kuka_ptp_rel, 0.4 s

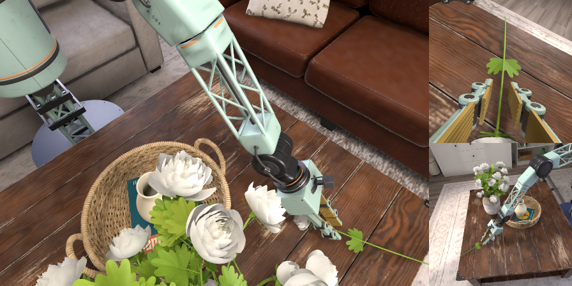R joints 73 92 54 -9 -9 0, 377 -1122 41, 22 -64 -74, -91 -41 9, 31. Torso joints 157. Base. Camera 12 -1037 780, 37 42 -83, 72 -69 -4

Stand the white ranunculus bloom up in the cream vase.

GRIP(0.5)
